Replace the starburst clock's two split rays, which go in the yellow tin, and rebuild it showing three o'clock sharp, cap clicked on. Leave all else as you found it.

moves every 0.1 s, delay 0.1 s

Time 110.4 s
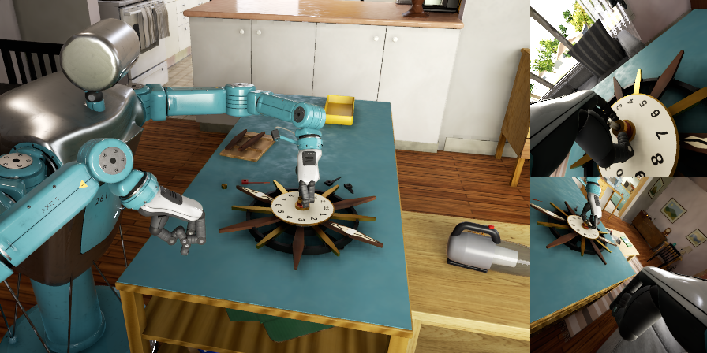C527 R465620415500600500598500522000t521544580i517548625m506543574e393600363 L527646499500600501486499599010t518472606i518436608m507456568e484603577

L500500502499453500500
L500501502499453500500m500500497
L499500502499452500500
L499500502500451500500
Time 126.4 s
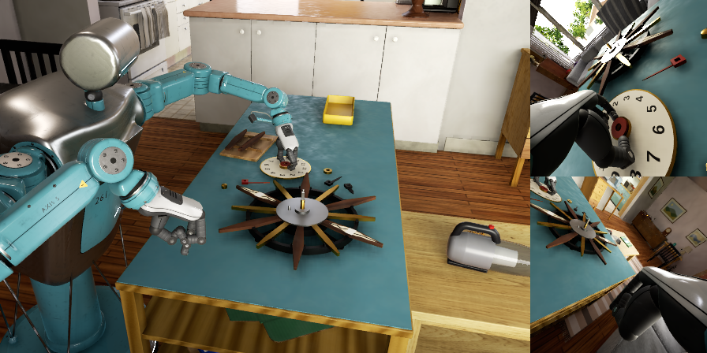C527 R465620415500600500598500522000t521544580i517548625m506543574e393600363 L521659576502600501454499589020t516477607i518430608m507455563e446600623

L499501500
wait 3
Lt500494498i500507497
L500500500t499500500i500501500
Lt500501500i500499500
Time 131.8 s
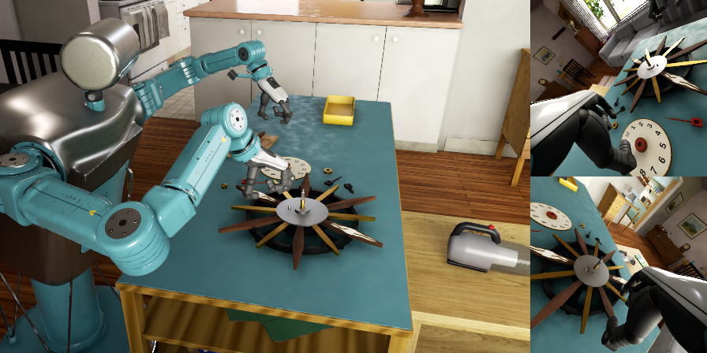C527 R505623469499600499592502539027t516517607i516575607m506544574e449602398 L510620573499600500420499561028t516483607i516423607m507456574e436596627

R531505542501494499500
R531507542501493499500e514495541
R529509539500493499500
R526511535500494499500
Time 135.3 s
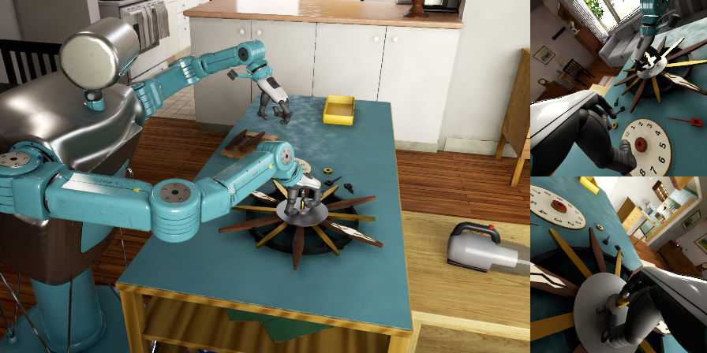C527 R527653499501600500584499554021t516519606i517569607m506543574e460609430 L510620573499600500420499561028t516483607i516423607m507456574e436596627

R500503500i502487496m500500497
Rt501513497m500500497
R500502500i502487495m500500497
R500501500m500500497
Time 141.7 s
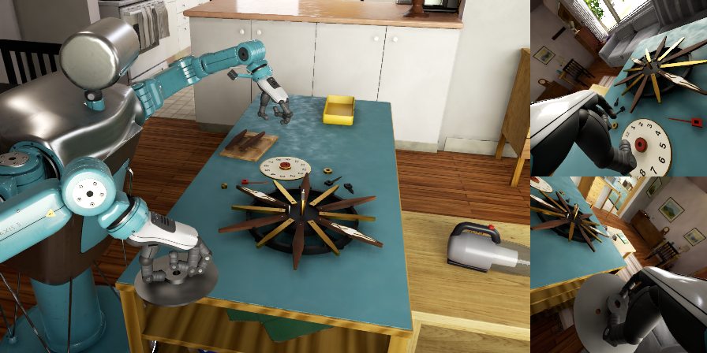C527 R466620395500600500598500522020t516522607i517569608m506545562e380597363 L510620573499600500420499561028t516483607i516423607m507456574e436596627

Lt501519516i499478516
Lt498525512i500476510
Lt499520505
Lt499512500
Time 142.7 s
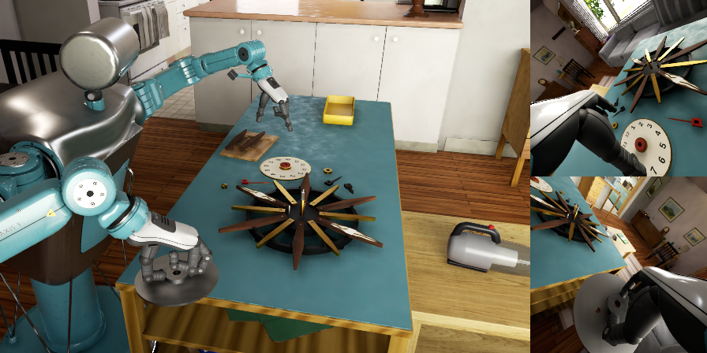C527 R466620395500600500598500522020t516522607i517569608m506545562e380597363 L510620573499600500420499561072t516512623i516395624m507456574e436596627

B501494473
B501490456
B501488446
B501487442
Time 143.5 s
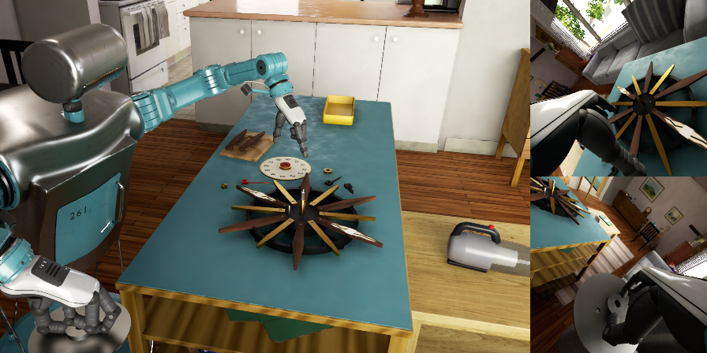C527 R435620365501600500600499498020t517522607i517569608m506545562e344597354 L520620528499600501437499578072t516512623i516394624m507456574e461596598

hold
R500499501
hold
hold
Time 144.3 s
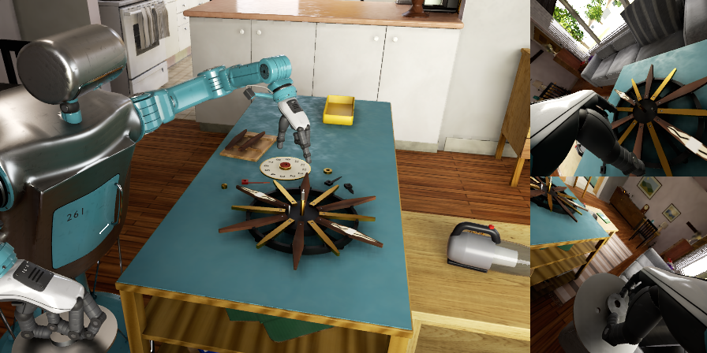C527 R433620363500600500600500496020t517522607i517569608m506545562e342597354 L522621523499600500436499577063t516505624i516398625m507456574e465595594

L525509463500468500500t499489500i499511500
L528508459500457499500t500487500i500512500
L528507458500451498500t500485500i500513500e542487447
L527507460500448498500t500488500i500511500e540485437
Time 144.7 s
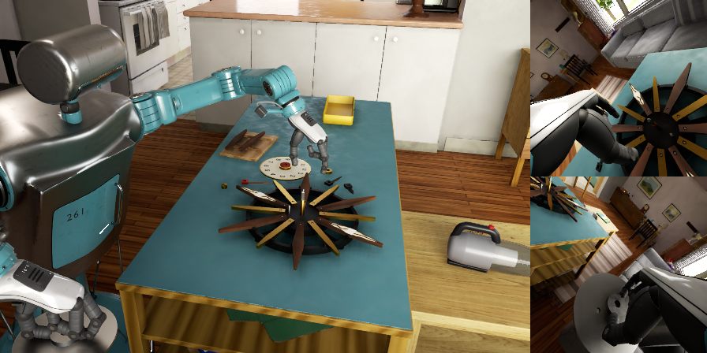C527 R433620363500600499600500496020t517522607i517569608m506545562e342597354 L532625508498600500410498543040t515489624i515413625m507456574e478593582

L525508463500447498500t500497500i500512500e536489428
L523511466501448499500t500499500i500505500e529493423
L521517469501449499500t500498500i500505500e521500421
L520521471501453499500t500495499i500505499e512506423
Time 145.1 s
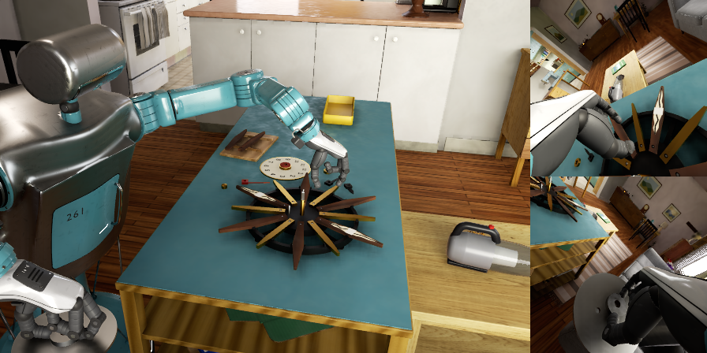C527 R433620363500600499600500496020t517522607i517569608m506545562e342597354 L542629492499600500405499470023t515480625i515427625m507456574e492588553

L514526478500463499500t500499500i500502500e505512438
L509528486500475499500t501496499i501505499e501515457
L504524494500486499500t500501500i500499500e501513476
L502518498e501509491
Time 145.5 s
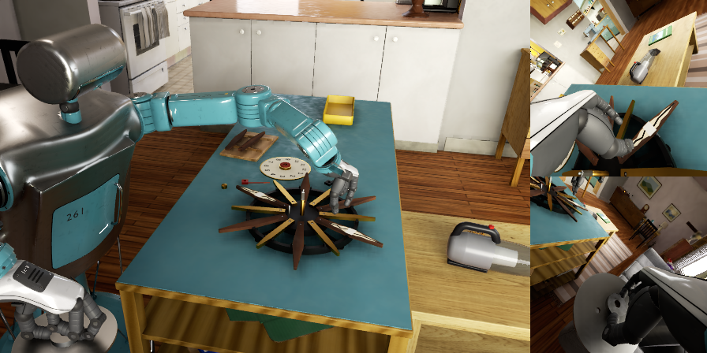C527 R433620363500600499600500496020t517522607i517569608m506545562e341596354 L548639482500600500434499425019t515477624i515430625m507456574e495592527

L501510500500499500500
L500503500
hold
hold
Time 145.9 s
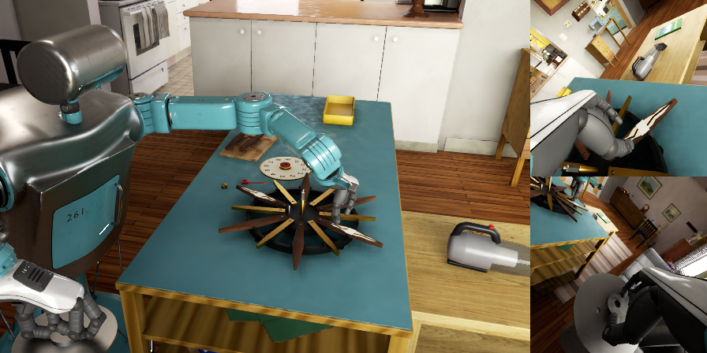C527 R433620363500600500600500496020t517522607i517569608m506545562e342597354 L549644482500600500438500422019t515477624i515429625m507456574e495595524

hold
L500502500
L500505500
L500508499
L500510499
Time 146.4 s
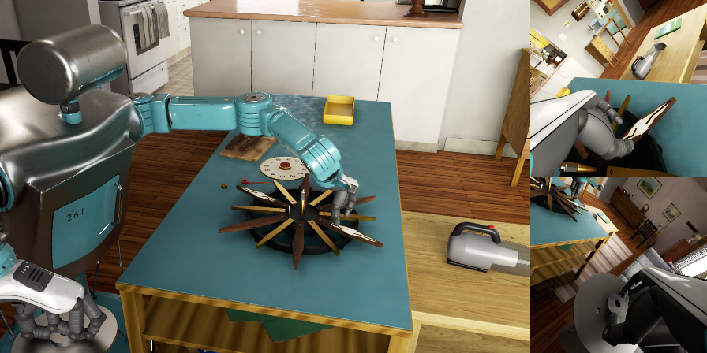C527 R433620363500600500600500496020t517522607i517569608m506545562e342597354 L549645481500600500438500422020t515477624i515429625m507456574e495595524

L500513500501500500500
L500513500
L500511500
L500508500t500498500i500501500
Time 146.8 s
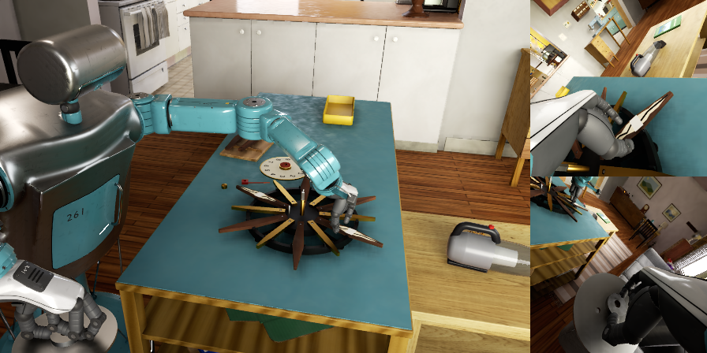C527 R433620363500600500600500496020t517522607i517569608m506545562e342597354 L549650481500600501438500422020t515477624i515429625m507456574e495598524

L500505500t500496500i500503500
L500503500
Lt500496500i500503500
Lt500497500i500503500
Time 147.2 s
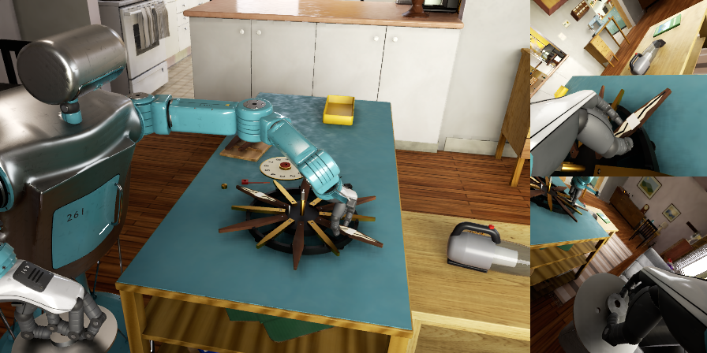C527 R433620363500600500600500496020t517522607i517569608m506545562e342597354 L549652481500600501438500422015t515474624i515432625m507456574e495599524

L500500500t500497500i500503500
Lt500497500i500503500
Lt500497500i500503500
Lt500499500i500501500
Lt500493498i501508498m500500499
Lt501483495i502517495m500500497
Lt502476491i504524491
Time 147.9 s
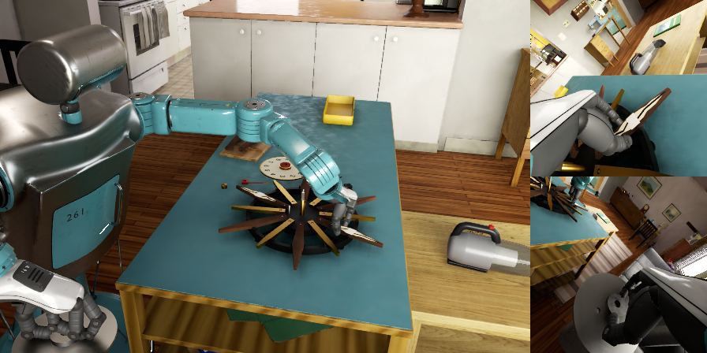C527 R433620363500600500600500496020t517522607i517569608m506545562e342597354 L549652481500600501438500422010t515470624i515435625m507456574e495599524

Lm500500497
Lt503475491i504523491m500500497
Rt500511495i503486493 Lm500500497
Lt502476491m500500497
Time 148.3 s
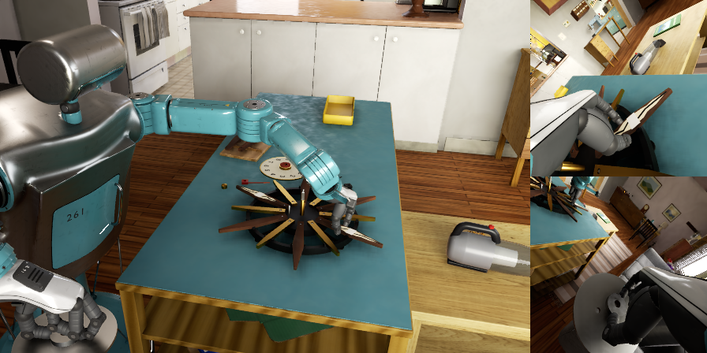C527 R433620363500600500600500496020t517522607i517569608m506545562e342597354 L549652481500600501438500422007t515469624i517437625m507456570e495599524

Lm500500497
hold
L500499500501500501500m500500497
L501498500502500503500
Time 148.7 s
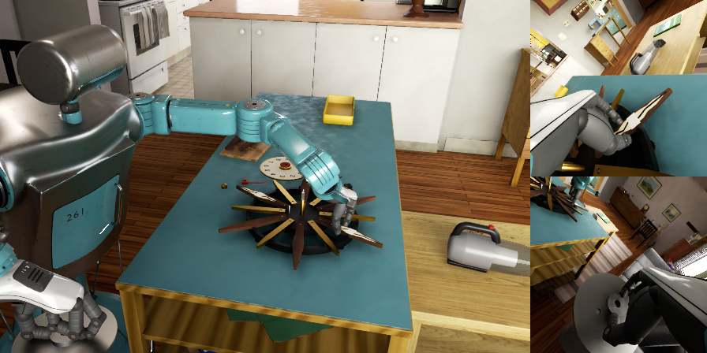C527 R433620363500600500600500496020t516522607i518569608m506545562e342597354 L549652481500600501438500422007t516469624i517437625m507456567e495599524

L501497499503500504500t503476491m500500497
L501496499503500503500
L501494499502500503500
L501492500501500502500
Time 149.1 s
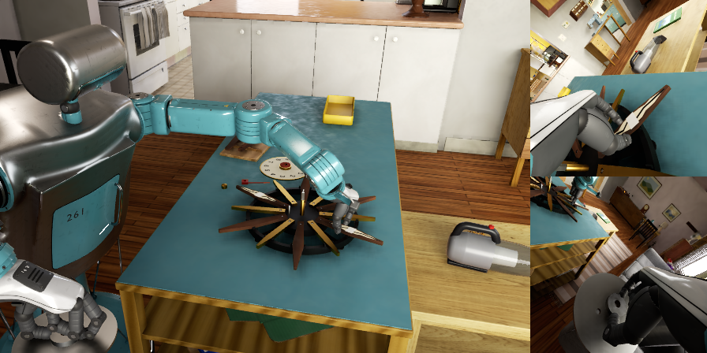C527 R433620363500600500600500496020t516522607i518569608m506545562e342597354 L549651481495600504438500421007t516469624i517436625m507456563e495599520

L501490500
L501490499
L500494500
hold
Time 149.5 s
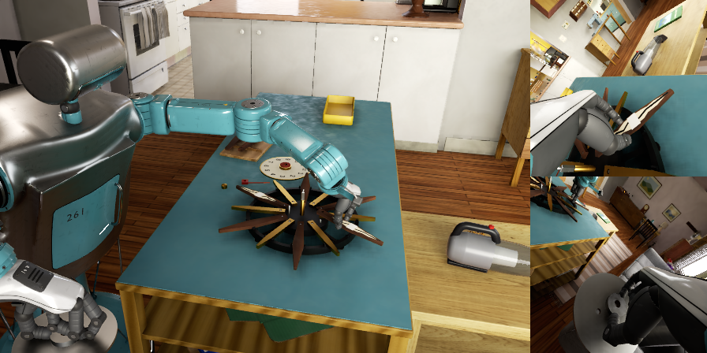C527 R433620363500600500600500496020t516522607i518569608m506545562e342597354 L549648481493600505438500421007t516469624i517437625m507456563e495597519

hold
hold
L500493500
L500484500
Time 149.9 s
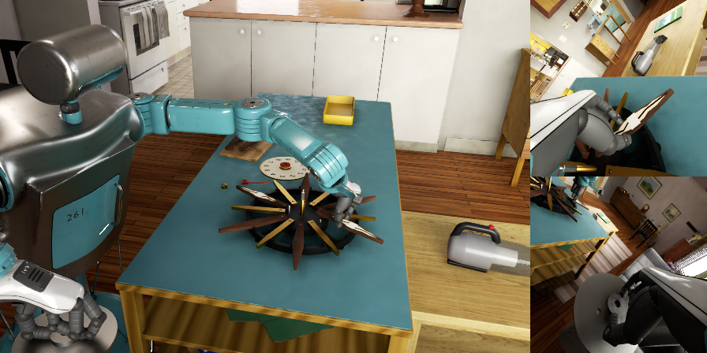C527 R433620363500600500600500496020t516522607i518569608m506545562e342597354 L549647481493600505438500421007t516469624i517437625m507456563e495597519

L500473500
L500466500e498480497
L500464500501500500500
L499467500
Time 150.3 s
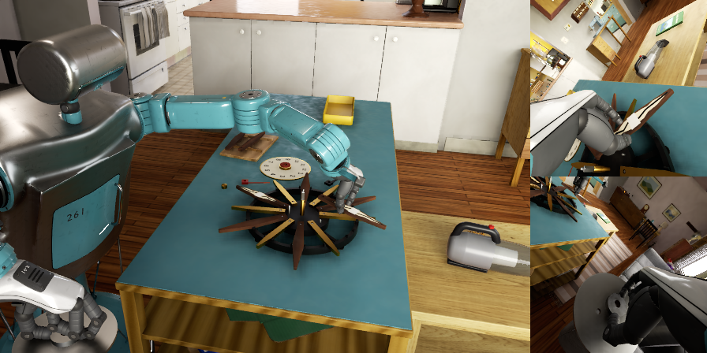C527 R433620363500600500600500496020t516522607i518569608m506545562e342597354 L549635481494600505438500421007t516469624i517437625m507456563e494591518

L500474500
L500482500
L500491500
hold
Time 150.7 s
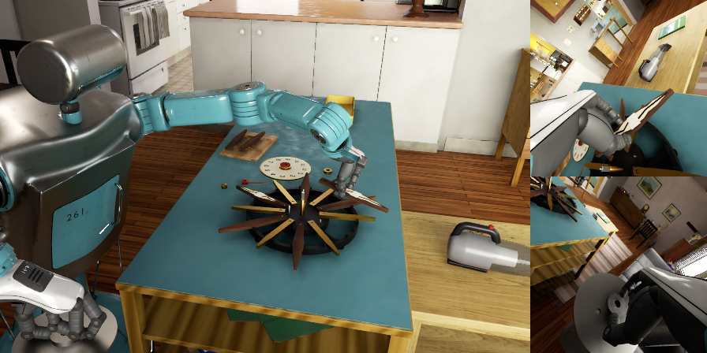C527 R433620363500600500600500496020t516522607i518569608m506545562e342597354 L549625481494600506438501421007t516469624i517437625m507456563e493586517

Rt502511496
Lt504476491m500499500
hold
B499501500
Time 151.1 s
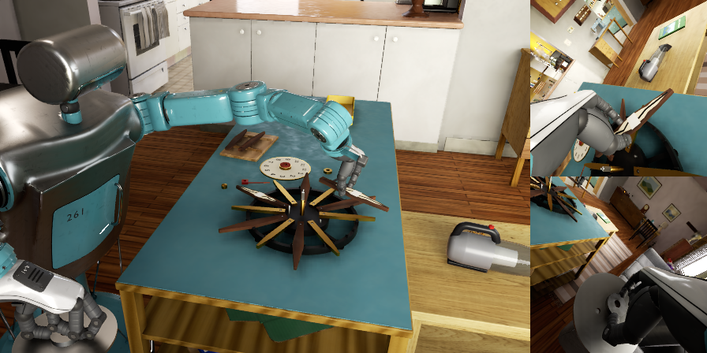C527 R433620363500600500600500496020t516522607i518569608m506545562e342597354 L549625481493600506438501421007t516469624i517437625m507456563e493585517

B498505500
B496511500
B493518500
B491524500
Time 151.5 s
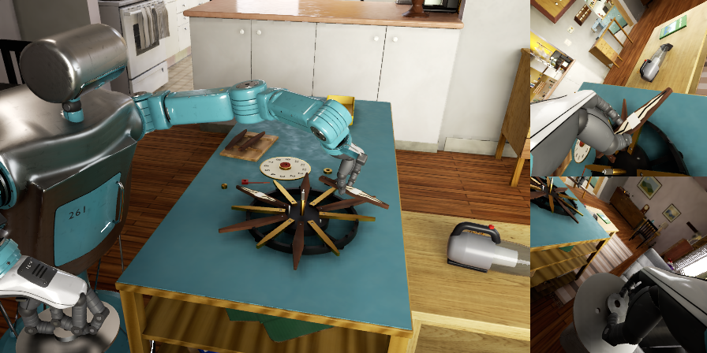C527 R433620367500600500600500496020t517522607i518569608m506545562e342597357 L549625485493600506438501421008t516469624i517437625m507455563e493585519

B488529500
B486533500
B485538500
B483543500
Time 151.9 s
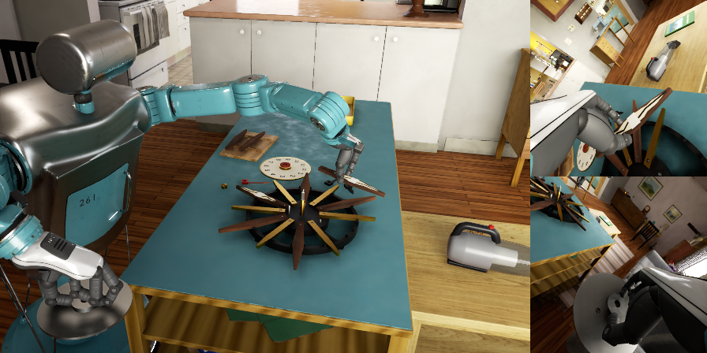C527 R434620381500600500600500496020t517522607i518569608m506545562e343597370 L551625499494600506438501421008t516469624i517437625m507455563e494585532

B481547500
B479551501
B478555501
B477558500
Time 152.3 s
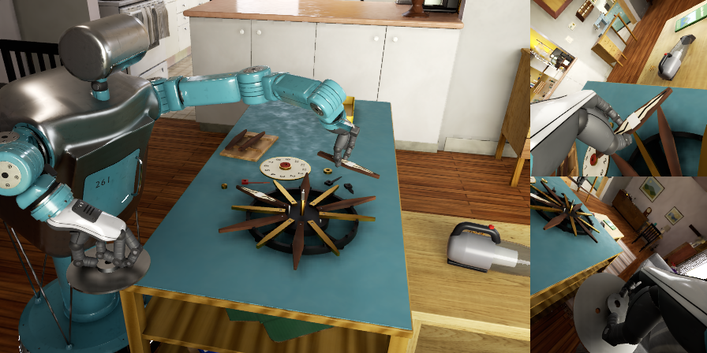C527 R437620405500600500600500497020t517522607i518569608m506545562e345597392 L553625523494600506438501421008t516469624i517437625m507455563e496585555

B476560500
B475562500
B474564500
B474566500
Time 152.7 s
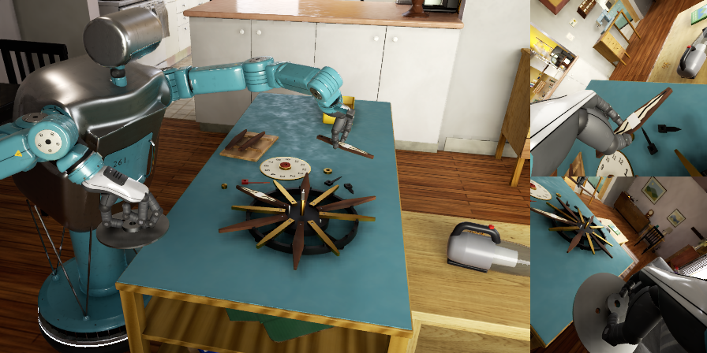C527 R439620434500600500600500497020t517522607i518569608m506545562e348597421 L556625552493600506438501421008t516469624i517437625m507455563e499585584

B474566500
B473566500
B473565500
B474564500
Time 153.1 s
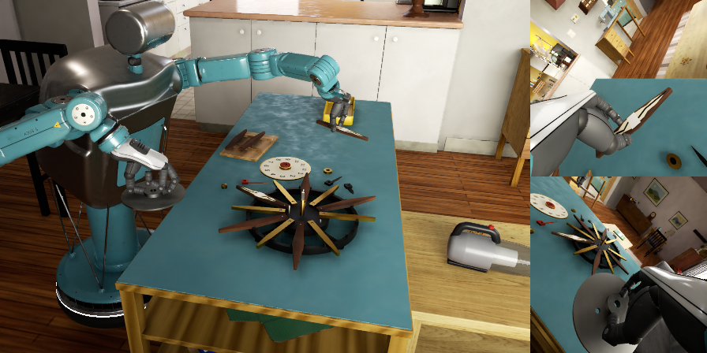C527 R442620466500600500600500497020t517522607i518569608m506545562e351597453 L558625584493600506438501421008t516469624i517437625m507455563e502585616

B475563500
B476561500
B477559500
B478556500
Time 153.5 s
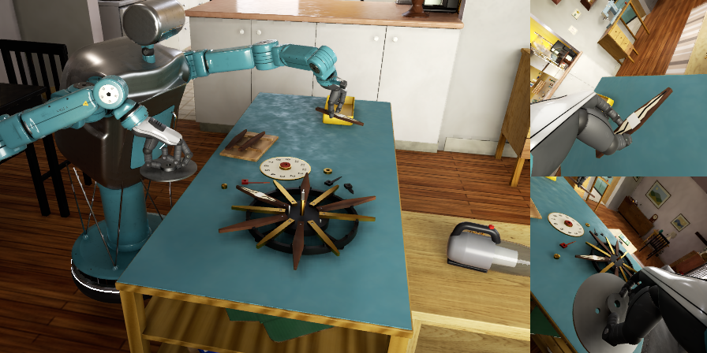C527 R445620496500600499600500497020t517522607i518569608m506545562e353597483 L561625614493600506438501421008t516469624i517437625m507455563e504585646

B479552500
B480548500
B482544500
B484540501
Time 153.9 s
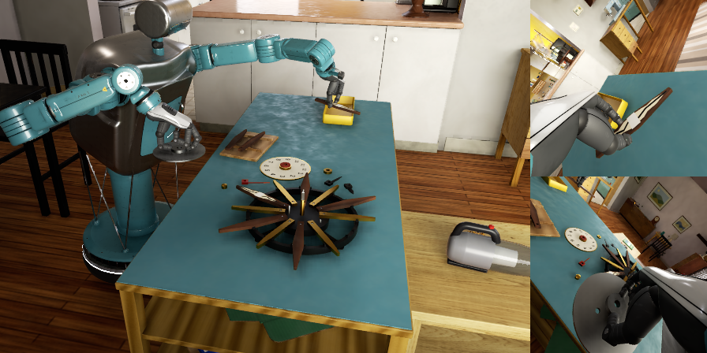C527 R447620521500600499600500497020t517522607i518569608m506545562e356597509 L563625639493600506438501421008t516469624i517437625m507455563e507585672

B486535501
B488530500
B490524499
B492519500
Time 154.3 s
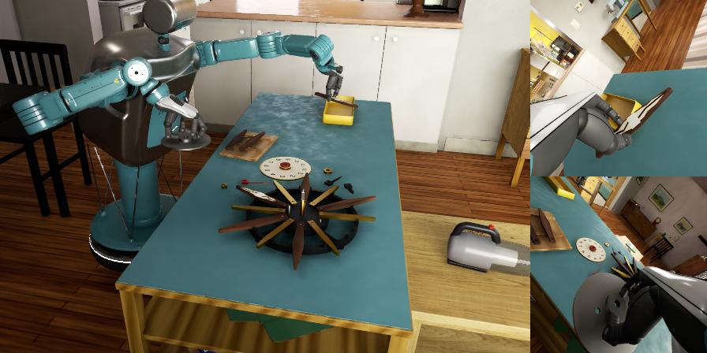C527 R449620537500600499600500497020t517522607i518569608m506545562e357597526 L565625655493600506438501421008t516469624i517437625m507455563e508585689

B495513500
B497507500
hold
hold
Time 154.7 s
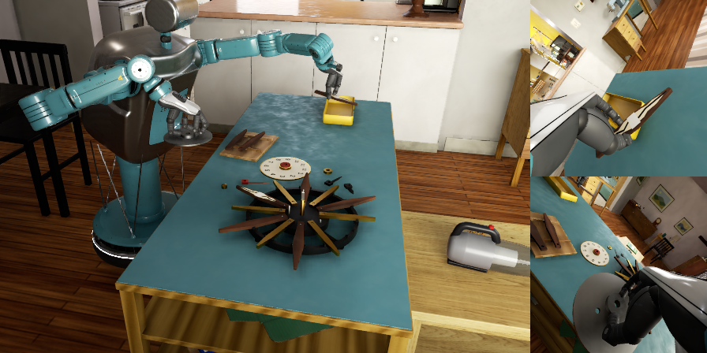C527 R449620542500600499600500497020t517522607i518569608m506545562e358597533 L565625661493600506438501421008t516469624i517437625m507455563e509585696

hold
Lt504476491
hold
hold
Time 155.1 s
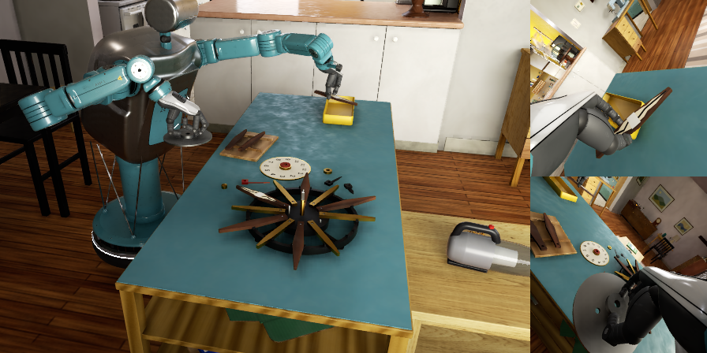C527 R449620542500600500600500497020t517522607i518569608m506545562e358597533 L565625660493600506438501421008t517469624i517437625m507455563e509585696

L502501506500501500500
L504503514500502500500e502495516
L507504525499506500500e504494530
L509504533498511500500
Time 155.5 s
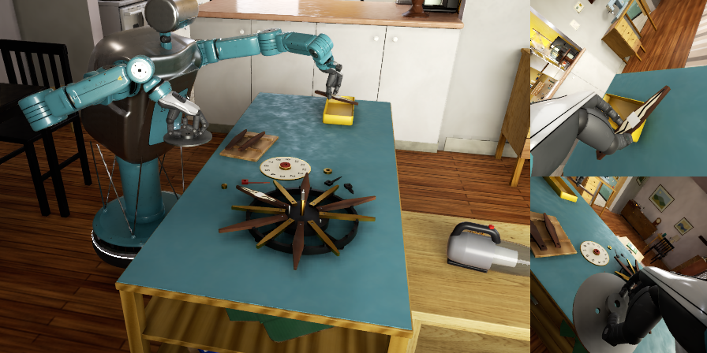C527 R449620542500600500600500497020t517522607i518569608m506545562e358597533 L566626664494600506436501423008t518469624i517437625m507455563e509585699

L512503542498518500500
L513503548497525500500
L513503552497531500500
L514503553497536500500
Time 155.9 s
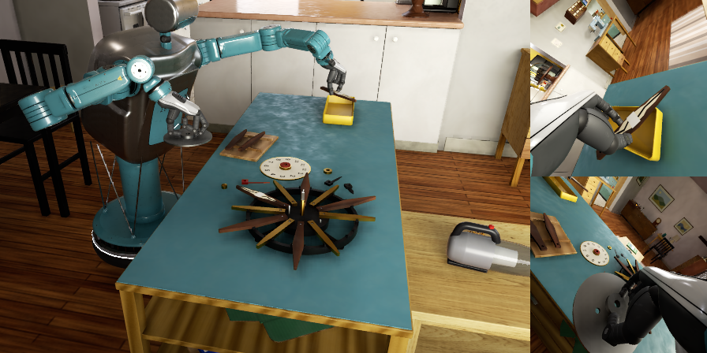C527 R449620542500600500600500497020t517522607i518569608m506545562e358597533 L572627682495600504416499445008t518469624i517437625m507455563e510585722

L514503552497540500500
L514505551497542500500
L513509549497542499500
L512513545497540499500
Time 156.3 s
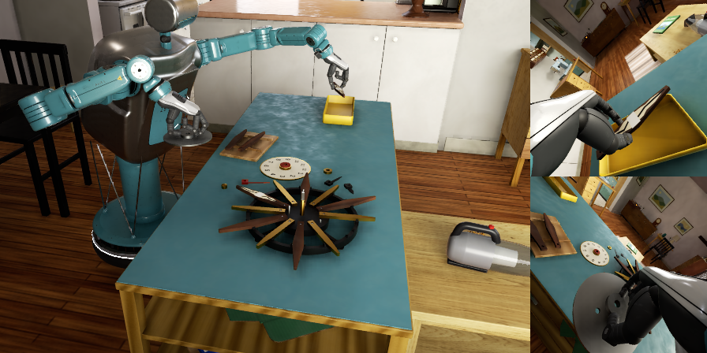C527 R449620542500600500600500497020t517522607i518569608m506545562e358597533 L578629704498600502400498500008t518469624i517437625m507455563e502591749

L510517536498532499500
L507519525499523498500
L504518513499514499500
L501515506500506500500
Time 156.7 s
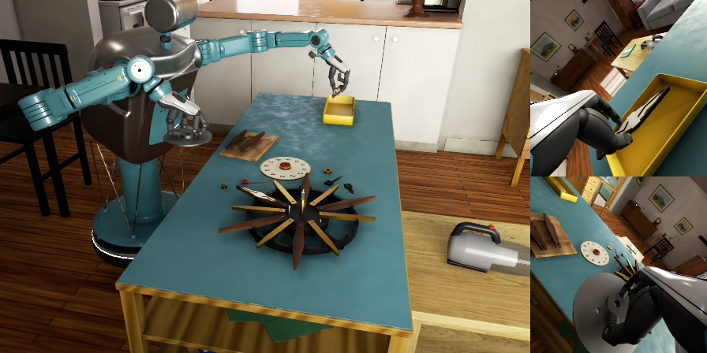C527 R449620542500600500600500497020t517522607i518569608m506545562e358597533 L582636717500600500409500541008t518469624i517437625m507455563e496596759

L500509501
hold
L500500500
hold
L500500500500501500500
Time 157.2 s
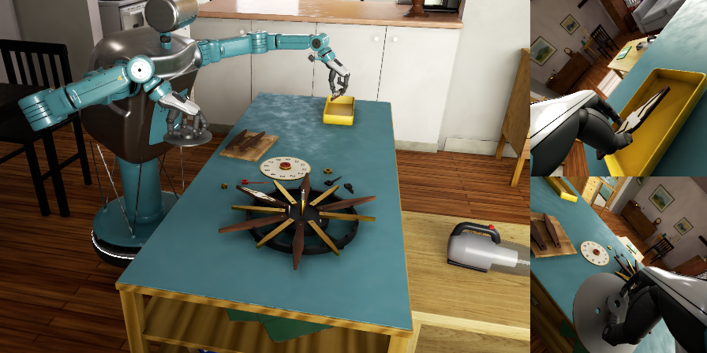C527 R449620542500600500600500497020t517522607i518569608m506545562e358597533 L582640718500600500410500544008t518469624i517437625m507455563e495597759

hold
hold
Lt501476491
hold
hold
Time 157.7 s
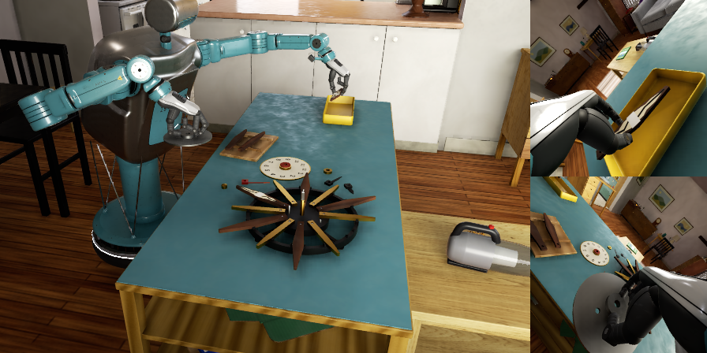C527 R449620542500600500600500497020t517522607i518569608m506545562e358597533 L582640718500600500410500544008t518469624i517437625m507455563e495597759

L500499499
hold
hold
hold
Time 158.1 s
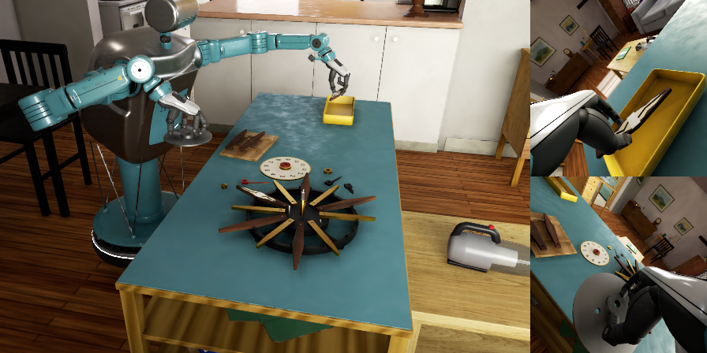C527 R449620542500600500600500497020t517522607i518569608m506545562e358597533 L582639718500600500410500544008t517468624i517436625m507455563e496597759

L499503500
L499506500
L499509500
L499512499
L499517499e499501501
